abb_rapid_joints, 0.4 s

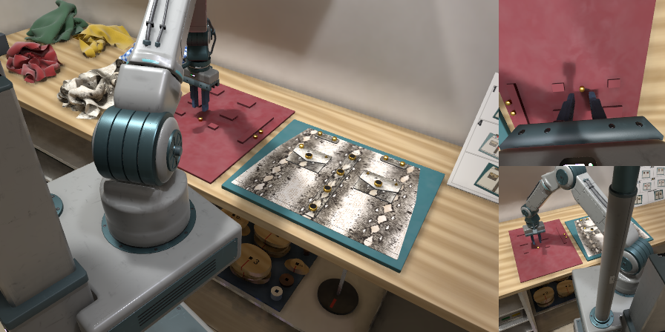R joints -34 51 10 90 -12 40 39, 491 371 62, 0 0 -100, -19 98 0, 27. Torso joints 521. Base. Camera -211 -485 712, 58 53 -62, 70 -72 4
MoveAbsJ [-34.1,51.1,9.8,90.2,-11.9,39.7,38.6], vmax, fine, tool0;
g_MoveTo 27.0;
Set_torso [521.4];
Set_base [0.0,0.0,0.0];

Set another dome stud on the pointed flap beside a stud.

MoveAbsJ [-34.4,53.6,9.3,89.9,-12.4,37.4,38.6], vmax, fine, tool0;
Set_base [-0.1,0.0,0.0];
